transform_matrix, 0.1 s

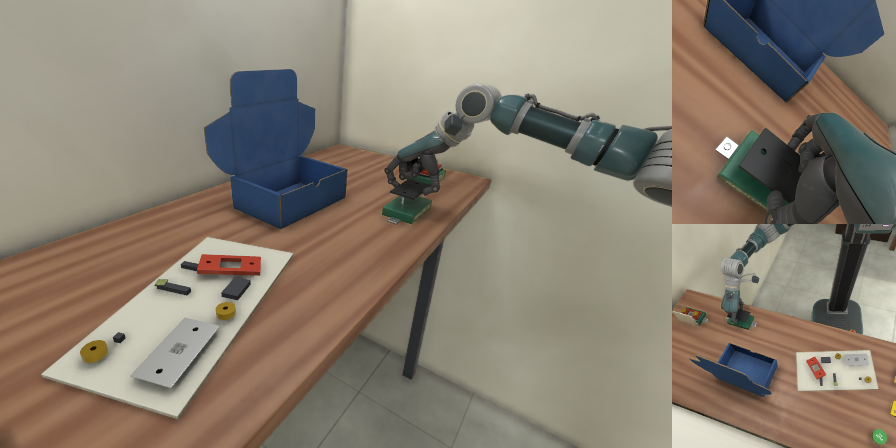R 432 -570 50, -2 1 -100, 98 -18 -2, 34, tips 15 13 111, 15 80 112, 6 45 62, -10 43 56, -22 42 51. Base. Camera 346 188 345, 28 -84 -46, -94 -34 5
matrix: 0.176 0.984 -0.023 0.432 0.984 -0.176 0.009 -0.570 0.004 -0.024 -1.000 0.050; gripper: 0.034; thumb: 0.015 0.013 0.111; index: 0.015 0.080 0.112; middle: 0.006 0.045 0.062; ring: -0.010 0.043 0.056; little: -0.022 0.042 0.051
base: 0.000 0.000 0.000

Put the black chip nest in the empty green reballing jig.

matrix: 0.177 0.984 -0.021 0.432 0.984 -0.176 0.007 -0.570 0.003 -0.022 -1.000 0.045; gripper: 0.019; thumb: 0.015 0.019 0.111; index: 0.017 0.073 0.110; middle: 0.006 0.045 0.063; ring: -0.011 0.043 0.055; little: -0.021 0.041 0.051
